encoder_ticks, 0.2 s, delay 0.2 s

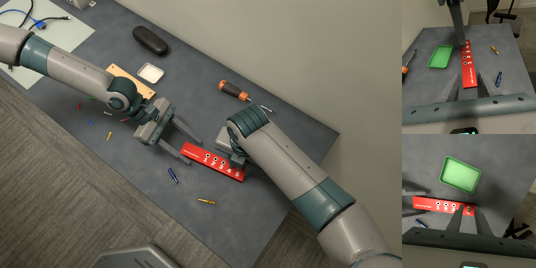R joints 98 23 -105 96 96 -78 60, 615 -78 44, 0 0 -100, 20 -98 0, 34. L joints 101 43 -125 113 110 -18 151, 578 69 24, 14 -70 -70, -98 -20 0, 60. Torso joints 612. Camera 369 -186 838, 30 29 -91, 62 -79 -5
3161,2313,855,3141,3139,1164,2729,34,3196,2536,625,3335,3294,1842,3764,60,612

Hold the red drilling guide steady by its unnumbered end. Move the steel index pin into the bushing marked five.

3224,2315,877,3137,3201,1122,2716,34,3255,2617,674,3373,3361,1742,3723,60,612
